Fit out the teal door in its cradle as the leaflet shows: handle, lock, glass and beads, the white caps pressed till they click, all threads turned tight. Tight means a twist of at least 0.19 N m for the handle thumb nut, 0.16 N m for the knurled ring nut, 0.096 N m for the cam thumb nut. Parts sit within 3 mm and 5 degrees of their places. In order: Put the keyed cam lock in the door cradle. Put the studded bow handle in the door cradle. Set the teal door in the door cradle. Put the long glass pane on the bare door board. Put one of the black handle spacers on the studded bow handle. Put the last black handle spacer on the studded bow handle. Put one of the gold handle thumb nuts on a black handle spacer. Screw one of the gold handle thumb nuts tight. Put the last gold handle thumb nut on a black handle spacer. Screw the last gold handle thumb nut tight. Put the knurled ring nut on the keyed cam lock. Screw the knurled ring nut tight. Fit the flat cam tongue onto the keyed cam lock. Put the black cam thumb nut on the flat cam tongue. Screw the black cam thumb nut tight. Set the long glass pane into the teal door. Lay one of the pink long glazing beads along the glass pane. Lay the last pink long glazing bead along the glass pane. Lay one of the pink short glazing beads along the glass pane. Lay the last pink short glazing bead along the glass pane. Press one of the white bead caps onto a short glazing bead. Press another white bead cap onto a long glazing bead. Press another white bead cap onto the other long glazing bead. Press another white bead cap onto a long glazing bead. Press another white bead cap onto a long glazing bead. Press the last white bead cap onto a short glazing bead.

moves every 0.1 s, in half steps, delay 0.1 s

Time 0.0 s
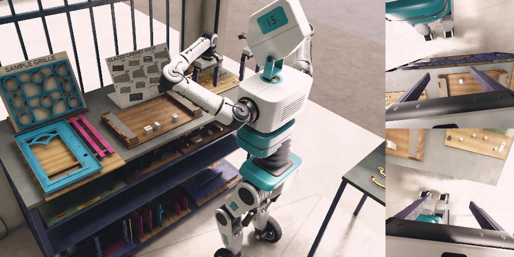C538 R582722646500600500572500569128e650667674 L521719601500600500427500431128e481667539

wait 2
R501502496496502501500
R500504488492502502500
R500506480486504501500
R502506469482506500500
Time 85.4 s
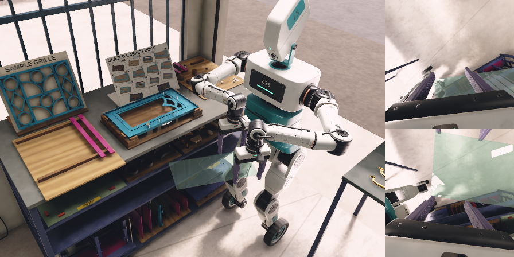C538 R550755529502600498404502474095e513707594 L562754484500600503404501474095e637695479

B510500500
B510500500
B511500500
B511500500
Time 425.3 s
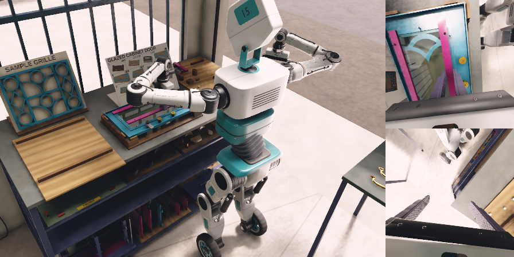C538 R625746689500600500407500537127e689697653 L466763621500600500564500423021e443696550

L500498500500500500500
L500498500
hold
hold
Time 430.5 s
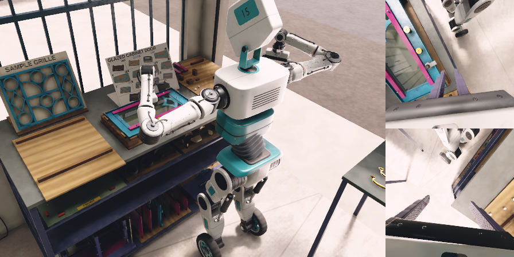C538 R625746689500600500407500537127e689698654 L454746567500600500539500408027e464704497

B500500504
B500500512
B500500521
R498500500 B500500529
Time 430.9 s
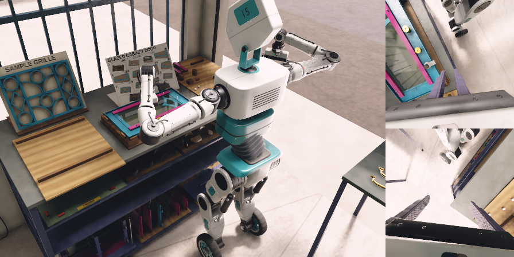C538 R624746690500600500407500536127e688698655 L454746565500600500540500408027e465704496

L500500498 B500500536
B500500543
B500500551
B500500557
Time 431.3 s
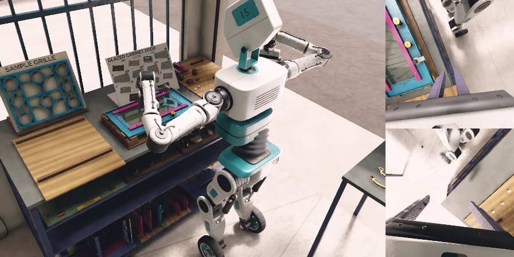C538 R611746694500600500403500526127e679698667 L456746552500600500550500413027e474704484

R498500500 B500500563
B500500568
L500500498 B500500573
B500500576
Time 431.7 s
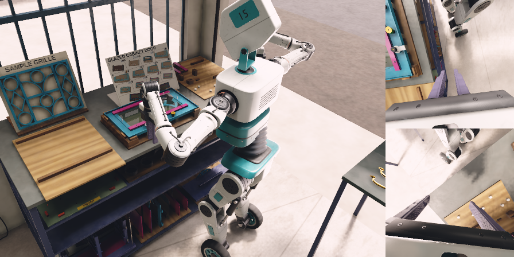C538 R588746698500600500400500507127e659698685 L462746530500600500565500424027e493704466

B500500579
B500500581
B500500582
B500500582
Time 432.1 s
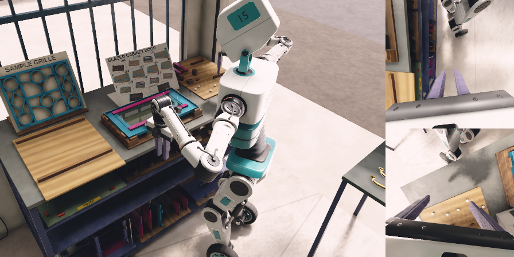C538 R558746697500600500401500483127e631698701 L477746503500600500581500442027e522705449

B500500581
B500500580
B500500577
B500500574
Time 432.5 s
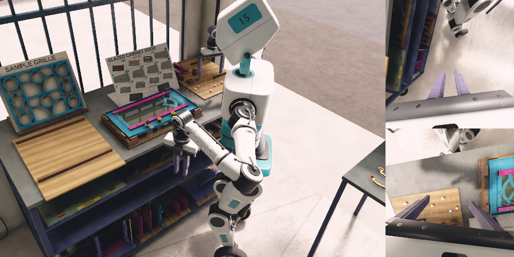C538 R528746689500600500409500459127e598698710 L497746481500600500593500464027e555705439

B500500570
B500500566
B500500560
B500500554
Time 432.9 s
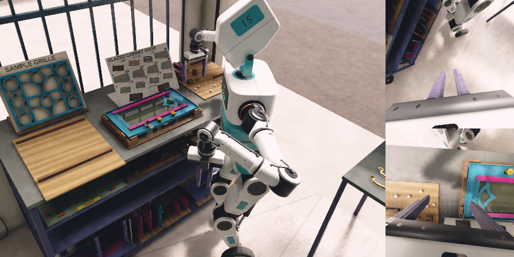C538 R505746675500600500420500441127e568698711 L519746466500600500599500485027e584705438

B500500547
B500500540
L498500502 B500500532
R502500502 B500500524
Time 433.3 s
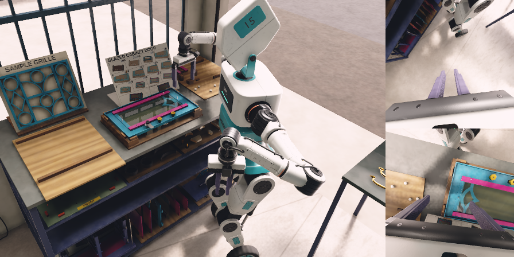C538 R491746664500600500429500429127e548698709 L536746458500600500600500499027e604705440

B500500516
L498500500 B500500508
hold
hold
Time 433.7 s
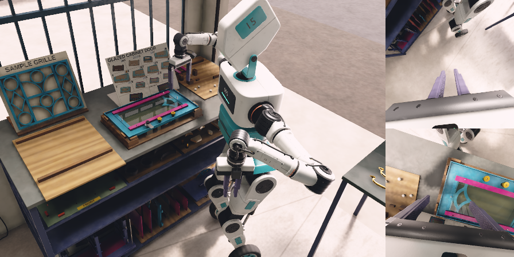C538 R487746659500600500433500426127e542698707 L542746456500600500600500505027e611704442

hold
hold
R504500520500518500460
R508502541500540500460
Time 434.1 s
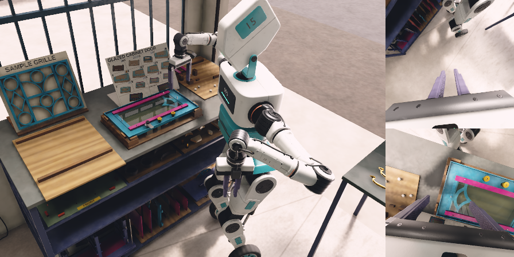C538 R487746659500600500432500427127e542698707 L542746456500600500600500505027e611704442

R512504561500560500460
R513504575500572500500
R515502585500582500500e564492495
R514502589500588500500e560496494
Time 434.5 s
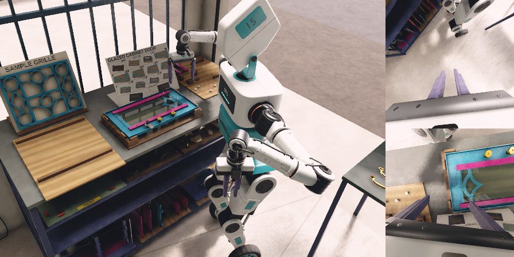C538 R489747674500600500406500467127e553695707 L542746456500600500600500505027e611704442

R510504592502588500500
R506504593502588500460
R502504591502588500460
R498502590502588500460
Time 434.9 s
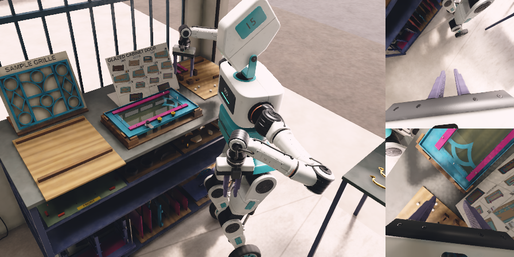C538 R491747694500600499406500534087e564693705 L542746456500600500600500505027e611704442

R491502589502588500460e496496501
R487502590502590500460e486500503
R484504591502590500470e476500505
R482504591502588500500
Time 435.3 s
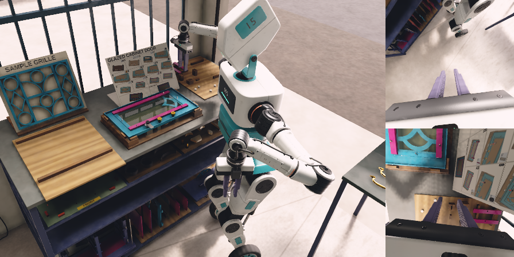C538 R489748714500600500448500586047e564692705 L542746457500600500600500505027e611704442

R480502592502588500500
R479502590502588502500
R479502590502588502500
R479502590502588500500
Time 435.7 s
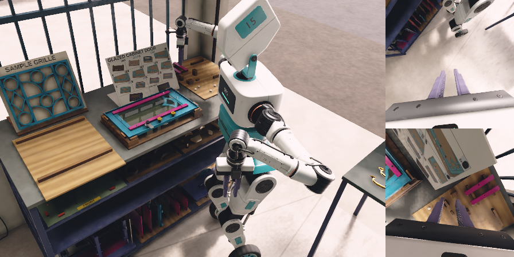C538 R485749734500600499513501599036e556692706 L542746456500600500600500505027e611704442

R478500586502586500500
R479504580502578502500
R484520560502558502500
R489540537502536500500
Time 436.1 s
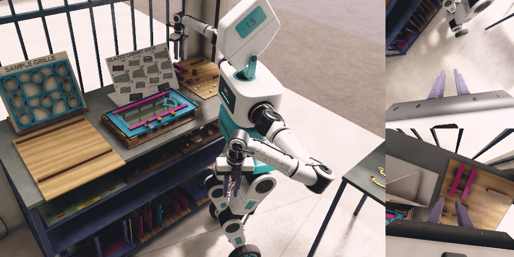C538 R481750751500600499568501573036e542694707 L542746456500600500600500505027e611704442

R493554518504516499500
R497562505
R498564500
R498564500500500502500
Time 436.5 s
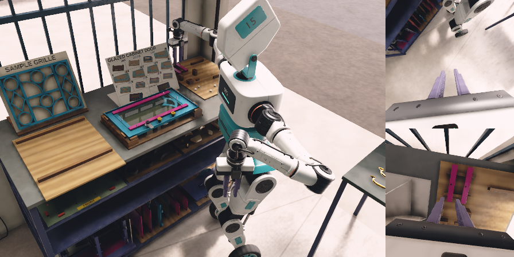C538 R480762755500600500576500565036e538696706 L542746456500600500600500505027e611704442

R498556500
R500544500
R500524500
hold
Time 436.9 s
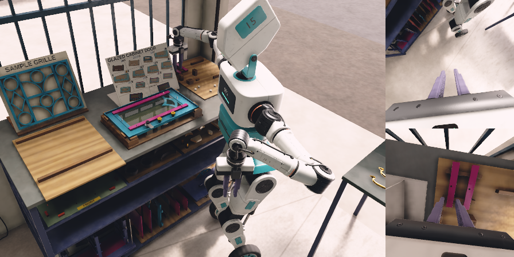C538 R480773755500600500576500565036e537697706 L542746456500600500600500505027e611704442

hold
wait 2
R502510498500500498500
R505518497
R504520499
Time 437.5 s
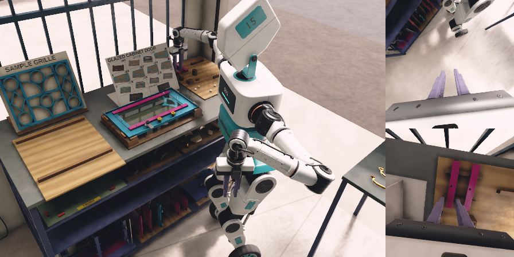C538 R481775754500600500576500565036e537697706 L542746456500600500600500505027e611704442

R502514502
R500508500
hold
R500500500
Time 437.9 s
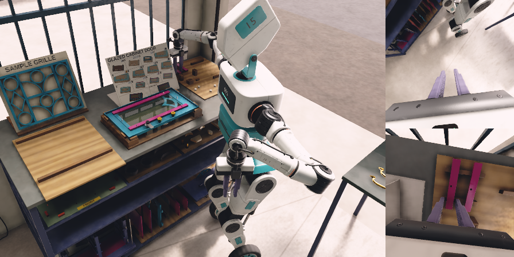C538 R481777755500600500576500565036e537697706 L542746456500600500600500505027e611704442

R500500500500500500464
hold
hold
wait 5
R505476495
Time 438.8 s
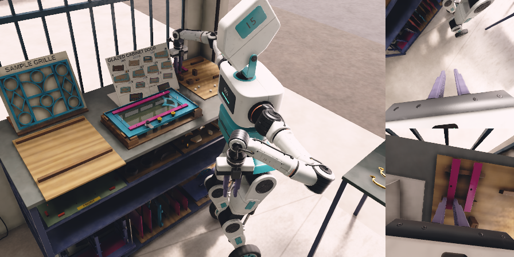C538 R481777755500600500576500565021e537697706 L542746456500600500600500505027e611704442

R512448489
R526426476
R541420461e572474502
R562438443e599470494
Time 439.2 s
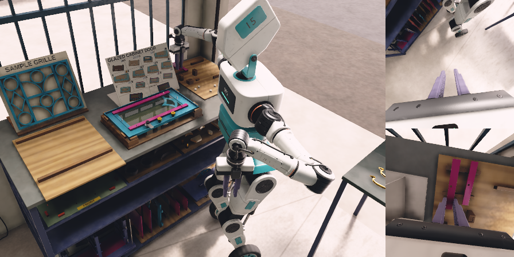C538 R484768752500600501576499565021e544694707 L542746457500600500600500505027e611704442

R581464427e612472488
R589484415
R585496407
R567502397
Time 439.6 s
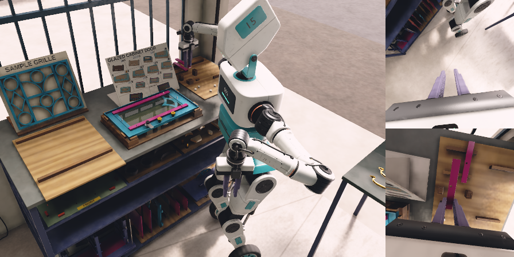C538 R500758737500600502576499565021e567687704 L542746456500600500600500505027e611704442

R545502387
R514502379
R489502376e509496494
R471502377e483500507
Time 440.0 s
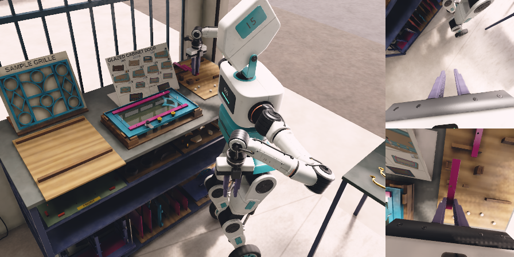C538 R510758714500600502576499565021e583683698 L542746456500600500600500505027e611704442

R463502379e465504517
R460500380
R458500380
R456502380
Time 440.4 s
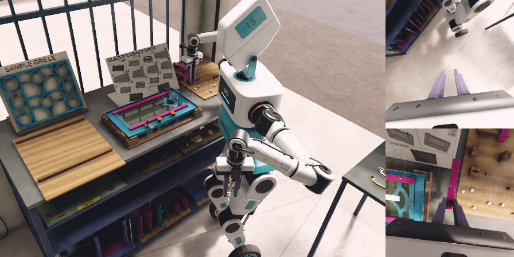C538 R503758688500600501576499565021e576684700 L542746456500600500600500505027e611704442

R452502383
R445502387
R439502390
R432500395
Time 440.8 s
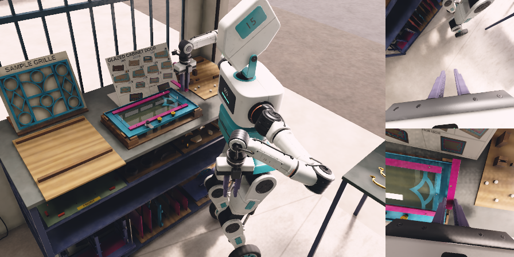C538 R492758663500600501576499565021e553687706 L542746456500600500600500505027e611704442

R423500401
R416500407
R413502411e363568440
R409500414e380552428
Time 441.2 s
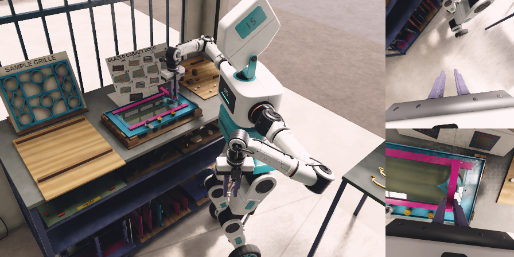C538 R476758641501600500576499565021e519704701 L542746457500600500600500505027e611704442

R407500415e392536420
R409500414e406516417
R407500415e418500415
R408500416e428480415
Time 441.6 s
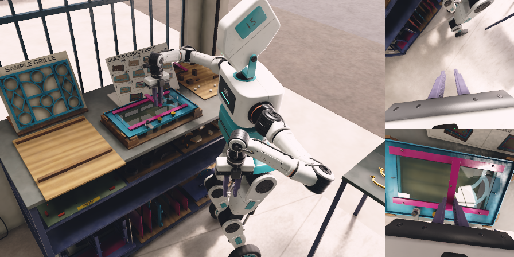C538 R456758622502600500576499565021e494712683 L542746456500600500600500505027e611704442

R408500416e437482411
R406500417e444486403
R408502418
R416508429
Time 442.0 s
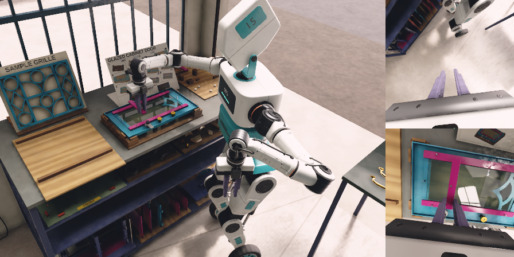C538 R437758604502600500576498565021e479709662 L542746456500600500600500505027e611704442

R431516440
R456528464
R479532486
R492524500
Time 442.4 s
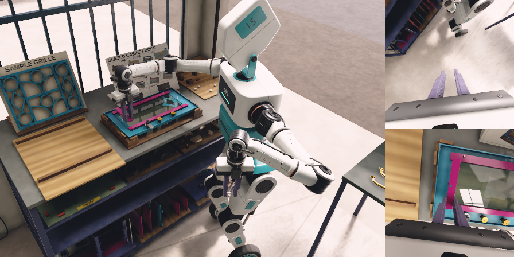C538 R423762591502600500576499565021e473708643 L542746456500600500600500505027e611704442

hold
hold
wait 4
R500502500
R500504500
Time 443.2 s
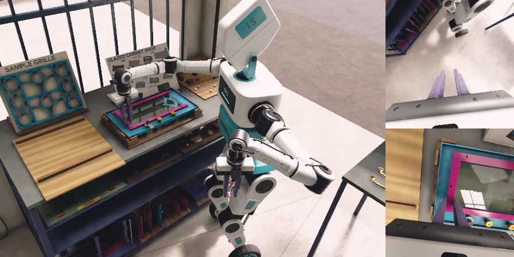C538 R422765591500600500576500565021e473709644 L542746456500600500600500505027e611704442

R500506500
R498506500498500500500
R500506500
R500508500
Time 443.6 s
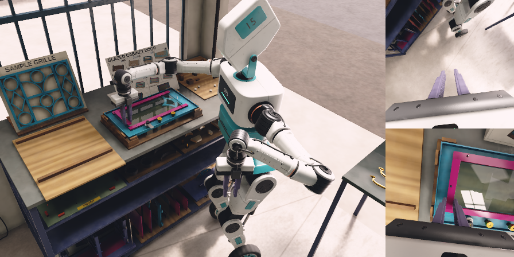C538 R421766591500600499576500565021e474710644 L542746456500600500600500505027e611704442

R500510500
R500510500
R500508500
R500508500
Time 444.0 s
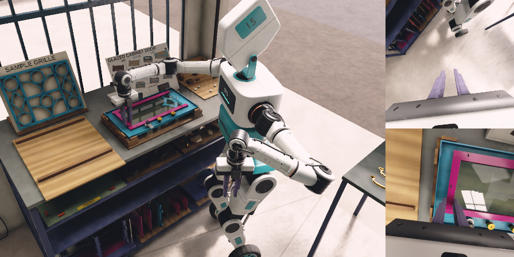C538 R422768591500600499576500565021e474711644 L542746456500600500600500505027e611704442

R500510500
R500514500
R500512500
hold
